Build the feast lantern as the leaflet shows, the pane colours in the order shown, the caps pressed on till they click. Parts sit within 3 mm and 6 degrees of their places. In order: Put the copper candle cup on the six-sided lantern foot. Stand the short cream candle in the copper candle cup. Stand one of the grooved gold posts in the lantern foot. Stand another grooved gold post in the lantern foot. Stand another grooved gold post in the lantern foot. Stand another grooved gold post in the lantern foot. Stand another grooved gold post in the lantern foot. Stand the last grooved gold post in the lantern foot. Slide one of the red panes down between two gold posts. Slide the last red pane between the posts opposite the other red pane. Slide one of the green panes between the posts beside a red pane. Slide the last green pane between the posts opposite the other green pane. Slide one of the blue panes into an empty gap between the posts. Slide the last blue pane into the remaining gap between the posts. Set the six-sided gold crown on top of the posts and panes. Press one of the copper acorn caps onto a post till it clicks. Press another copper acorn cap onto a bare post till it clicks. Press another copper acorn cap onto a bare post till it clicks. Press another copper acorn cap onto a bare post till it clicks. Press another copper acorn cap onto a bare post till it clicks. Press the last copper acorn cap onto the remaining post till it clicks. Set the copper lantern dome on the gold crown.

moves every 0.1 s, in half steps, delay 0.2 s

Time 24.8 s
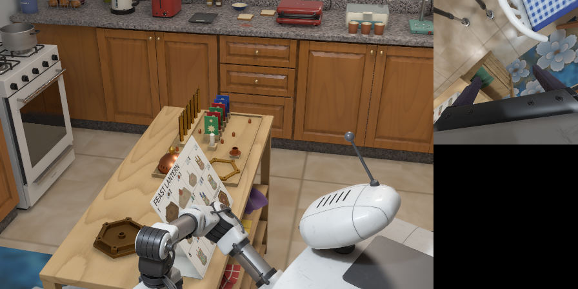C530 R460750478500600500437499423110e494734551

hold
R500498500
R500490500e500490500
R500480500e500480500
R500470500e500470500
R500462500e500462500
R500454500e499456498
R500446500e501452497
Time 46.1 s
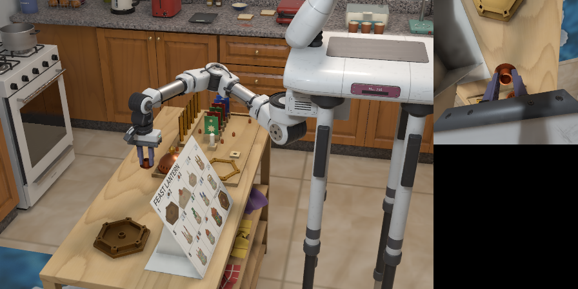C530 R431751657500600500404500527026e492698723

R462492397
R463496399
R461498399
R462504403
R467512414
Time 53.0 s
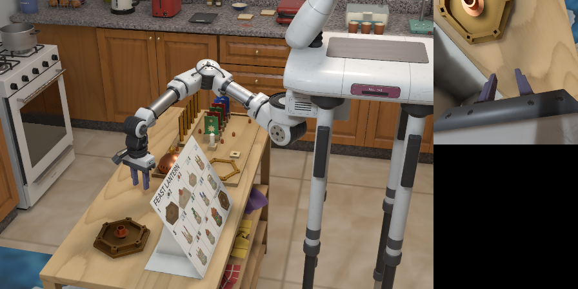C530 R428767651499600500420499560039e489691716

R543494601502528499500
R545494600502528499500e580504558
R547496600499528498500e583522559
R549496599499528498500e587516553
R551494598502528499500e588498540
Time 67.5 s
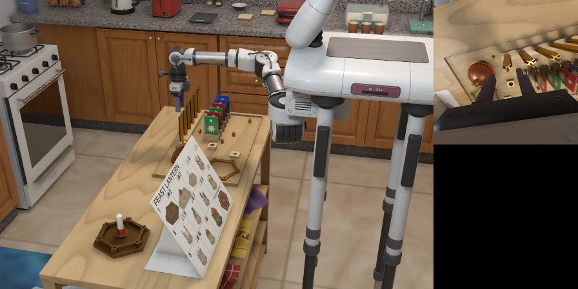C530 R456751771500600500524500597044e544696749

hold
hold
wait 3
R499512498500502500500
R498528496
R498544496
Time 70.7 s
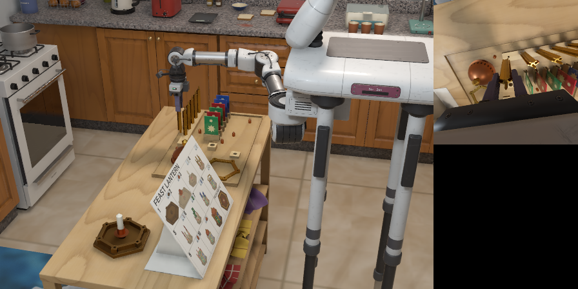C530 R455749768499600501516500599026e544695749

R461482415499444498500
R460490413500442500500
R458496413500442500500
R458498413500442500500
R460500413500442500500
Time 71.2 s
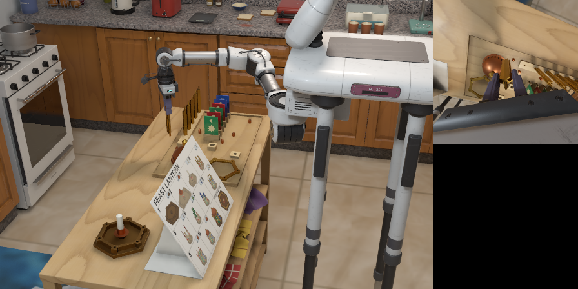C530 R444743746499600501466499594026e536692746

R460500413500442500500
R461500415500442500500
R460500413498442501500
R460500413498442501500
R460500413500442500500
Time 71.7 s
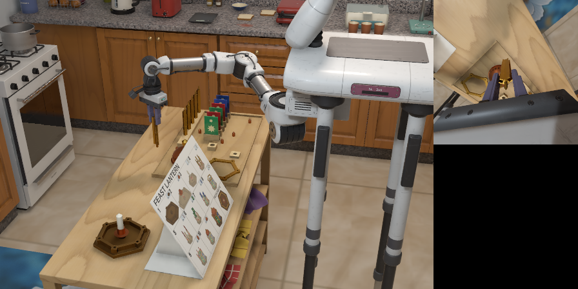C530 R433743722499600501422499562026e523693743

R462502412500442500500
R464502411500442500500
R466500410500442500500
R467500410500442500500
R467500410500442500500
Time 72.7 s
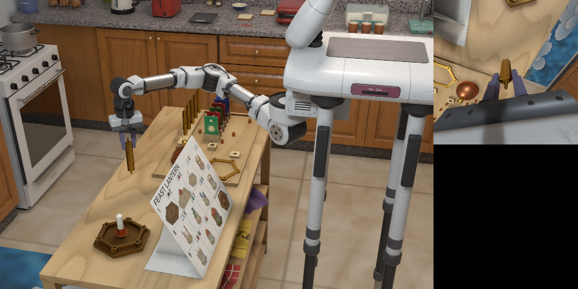C530 R414744673500600501409500458026e492697722

R475500407501442502500
R475500407500442500500
R475500407500442500500
R477500406501442502500
R477502406501440502500
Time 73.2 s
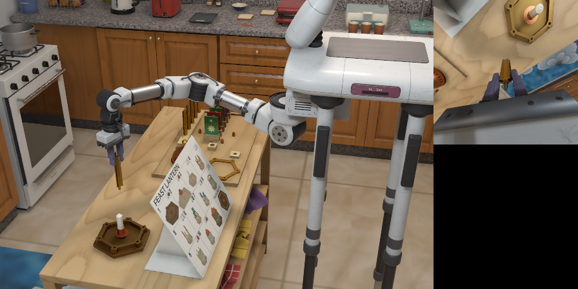C530 R407744648500600500444500417026e479699706

R477502406500440500500
R475504407500442500500
R476506408498444501500
R479508416498446501500
R480510424501452502500
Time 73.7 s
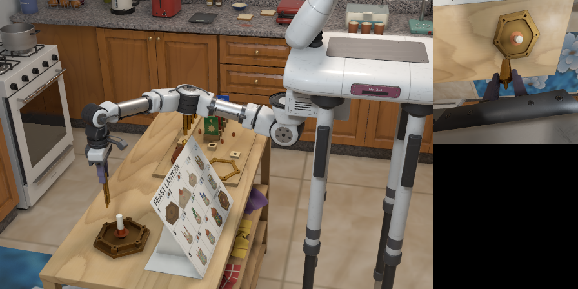C530 R401745623499600500496500400026e469701683

R483514438501462502500
R488518451501470502500
R492520469500480500500
R495518483500488500500
R497512493
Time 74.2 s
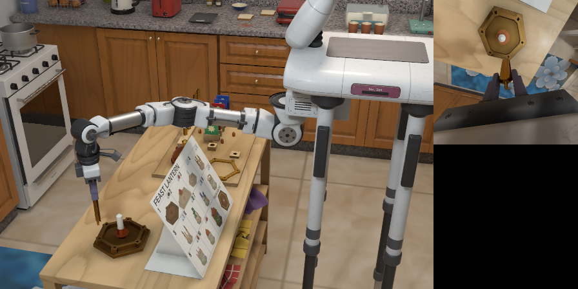C530 R396748606499600501533501405026e466703663

hold
hold
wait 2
Re504478500
R502500499e508460499
Re508458494
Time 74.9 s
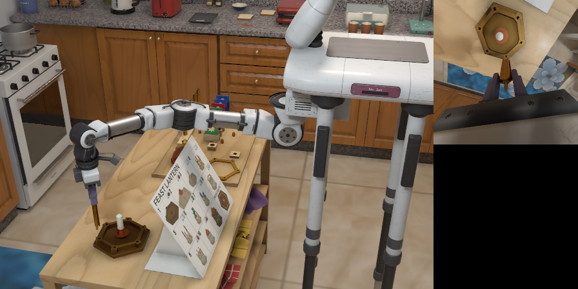C530 R396751604499600500536501407026e466705660

R500500500e508466493
R500502500e509464490
Re511464489
R501500502e509466485
Re511468485
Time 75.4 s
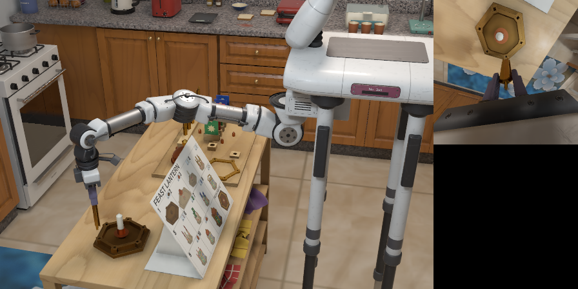C530 R396751604499600500536501407026e468695659

hold
hold
hold
R501514502499500498500
R501528502e490522506
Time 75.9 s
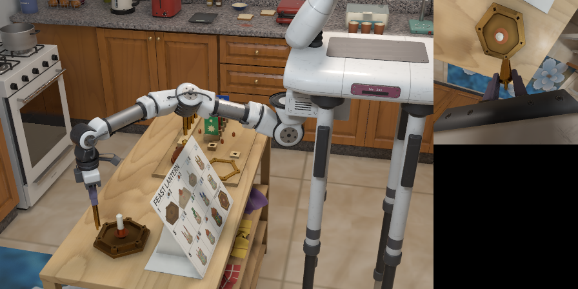C530 R396751604498600500536501407026e471689656

R500536500e486530508
R502532499e489526509
R502518499500498500500e493516505
hold
R500500500500500500500
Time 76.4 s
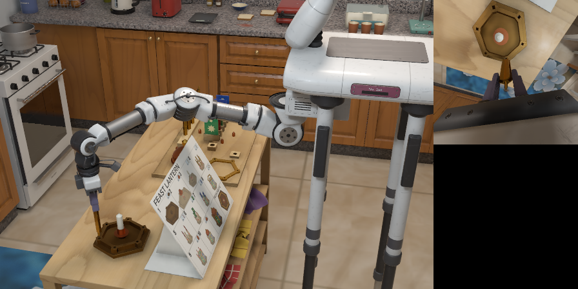C530 R396757604500600500536500407026e469694658

hold
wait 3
R500504500
R499508498501502502500
R499512498
R500512500
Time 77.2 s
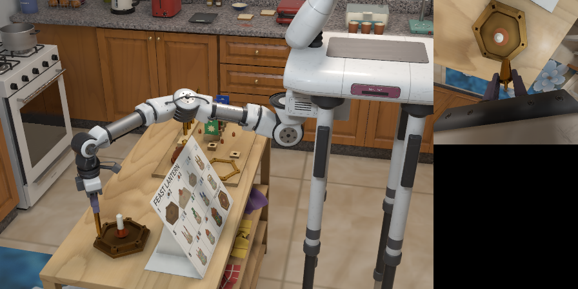C530 R396758604500600500536500407026e469695658

R500514500
R500516500
R500518500
R500514500
R500508500
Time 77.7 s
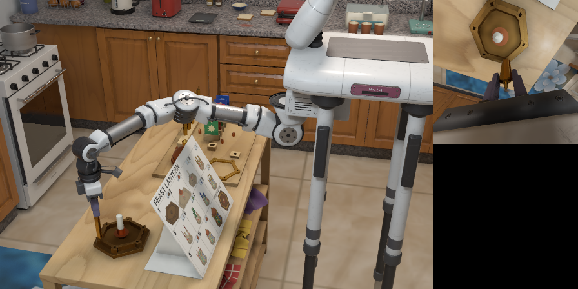C530 R396762604499600501536501407026e468696658

hold
R500504500
hold
R500504500500500500516
hold
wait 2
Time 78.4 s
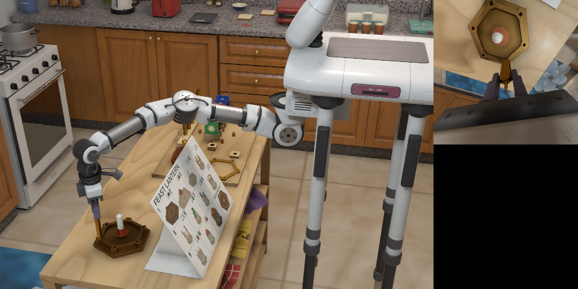C530 R396764604499600500536501407026e468697659

hold
hold
R500484500
R500466500
R500448500
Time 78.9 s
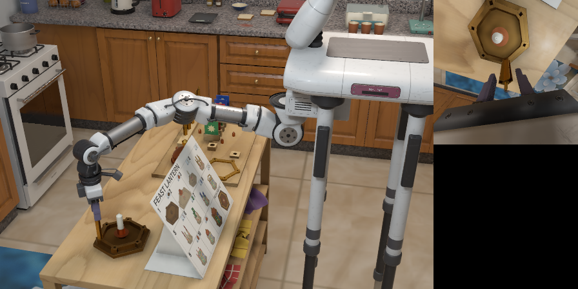C530 R396764604499600501536501407042e468697659

R501442502
R503454512500506500500
R508472525500516500503e502488532
R514484544500526500500
R520488559499534498500e507484571
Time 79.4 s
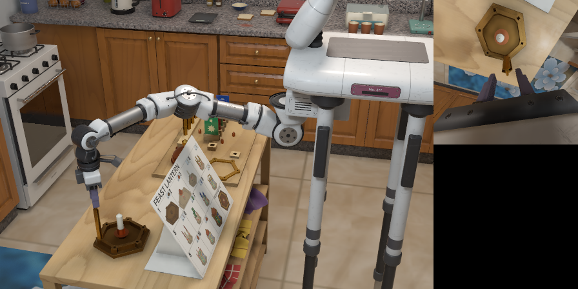C530 R397752606498600500532501405042e469692659

R528488575499544498500e513486590
R533492590500554500500e519492605
R536494604500560500500e525502613
R538494610499564498500e533504612
R539496611499566498500e539506607
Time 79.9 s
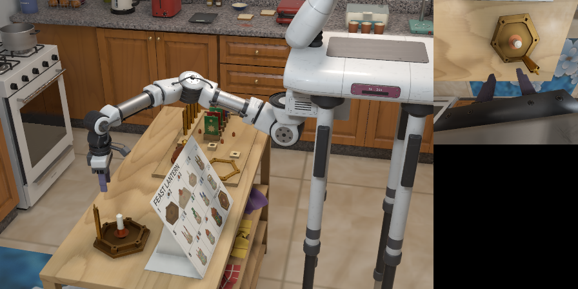C530 R403749625498600500493500400045e472688680

R539498611500568500500e548502601
R540498613500568500500e550510596
R540496613501566497500e555504586
R539498611499566498500e562494576
R539498611499566498500e563506576
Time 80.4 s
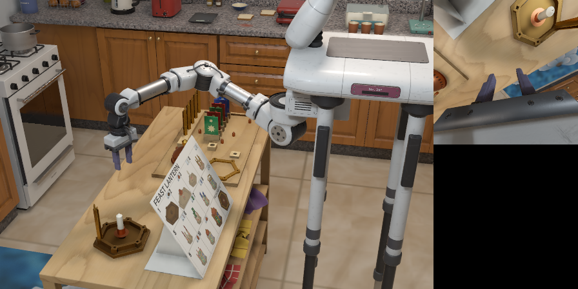C530 R414748655499600500436499423045e484690709

R539498611499566498500e564512571
R539498611501566497500e568500561
R539498611502566499500
R539498611502568499500
R539498611500568500500e569508547
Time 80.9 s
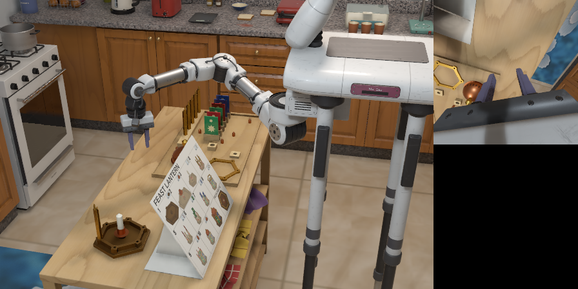C530 R424747686500600500403500475045e502690729

R539498611499566498500e566518544
R539500611499566498500e565510536
R537498612502566499500
R537498612502566499500
R537498612502566499500
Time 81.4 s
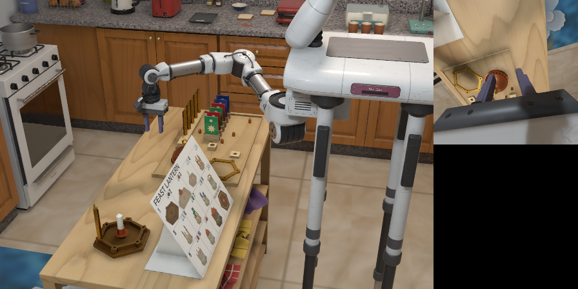C530 R435747716500600500407500537045e521691741

R539498611500566500500
R539498611500566500500
R539500611500566500500
R537500612502566499500
R537500610501564497500
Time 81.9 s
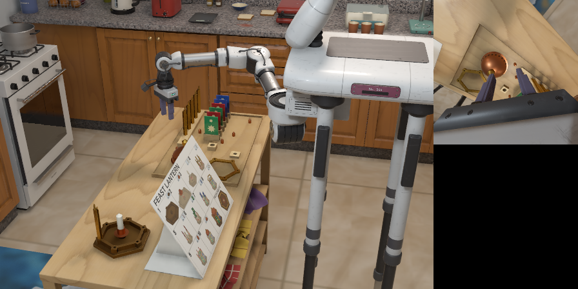C530 R446746747500600500446500584045e535690745

R536502609501562497500
R535506600502558499500
R531510587502552499500
R524514570502542499500
R518518553502532499500
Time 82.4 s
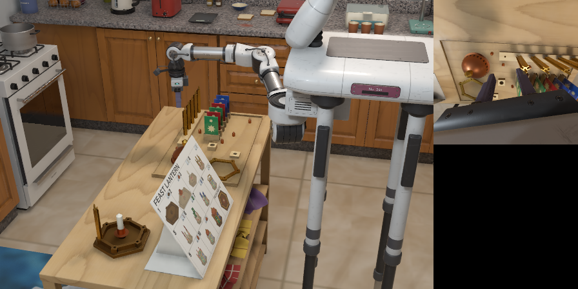C530 R456747775501600500501500600045e541690747

R513520536501520502500
R506520521501512502500
R504512509
hold
hold
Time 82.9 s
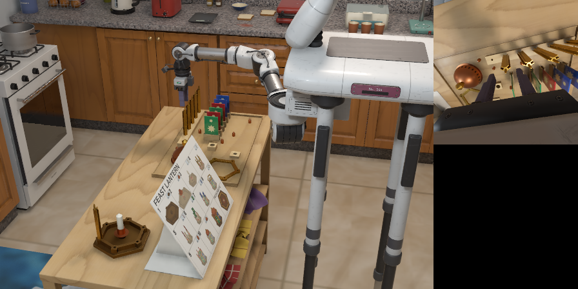C530 R460752786500600500524500597045e542694748

hold
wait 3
R499514498500502500500
R501530497
R501546497
R502554499501500502500
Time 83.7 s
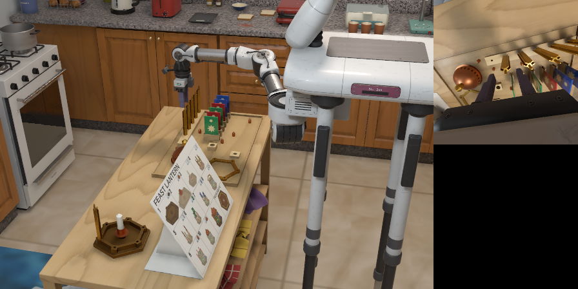C530 R460754786500600500525500597045e542694748

R500550500
R500538500
R499520498
hold
hold
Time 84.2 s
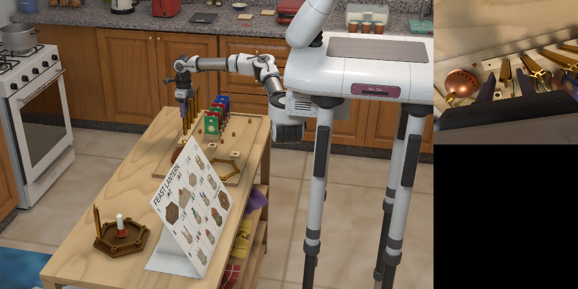C530 R460766786500600500525500597045e543699750

R500500500500500500460
R500500500500500500460
R500500500500500500460
hold
hold
R500500500500500500468
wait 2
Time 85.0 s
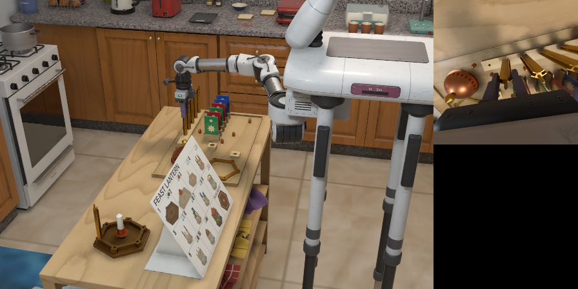C530 R460766786500600501525500597026e543700750

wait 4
R500484500
R500464500
R500434500
R497414493502502499500
R491408467502508499500
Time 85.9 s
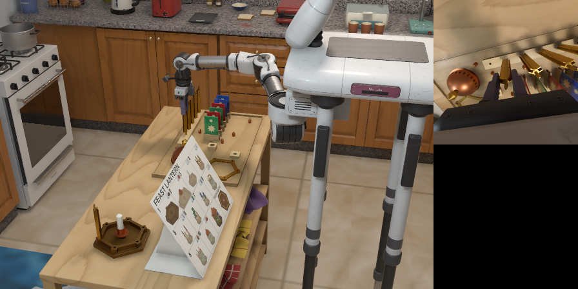C530 R460761786500600501525500597026e543698749

R485418441499512498500
R479436418499516498500e500472489
R476454404500522500500e500484494
R474472398498524501500e496502500
R474480394498524501500e488500498
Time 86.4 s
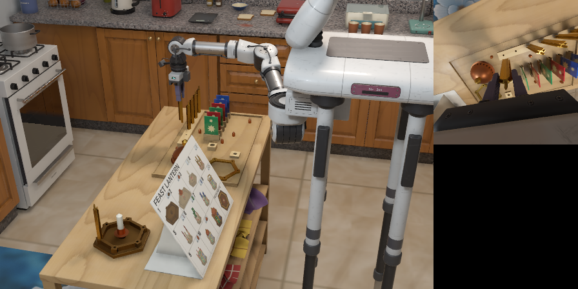C530 R456740771500600502535499594026e543687746

R473488392500524500500
R472492390500524500500e476494495
R472494390498522501500e469508498
R473494392498524501500e465500493
R473494392499524498500e458492487
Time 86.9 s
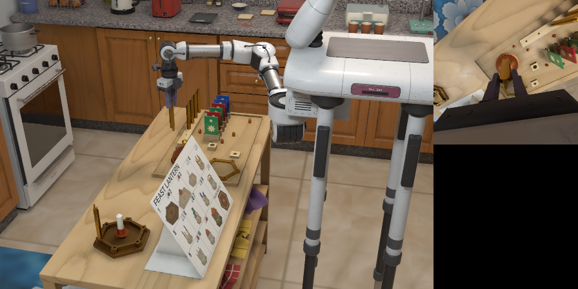C530 R449735742499600501555499584026e540686745

R473494392499524498500e450506488
R471494393500524500500e447508487
R471496393500524500500
R473494392500524500500
R473494392498524501500e437506474
